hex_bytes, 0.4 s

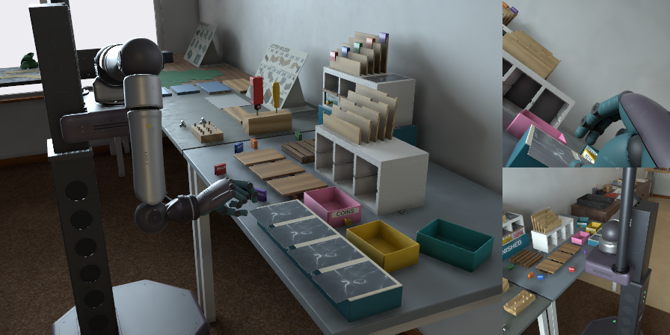R -25 538 1132, 75 58 32, 53 -82 22, 24, tips 15 27 124, 24 66 125, 7 66 125, -10 40 65, -22 39 59. Base. Camera 630, -1 36 93, 100 3 0

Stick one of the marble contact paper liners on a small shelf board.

8037719846828047F6BF4800800800800800800800800800800800800800800800800800800
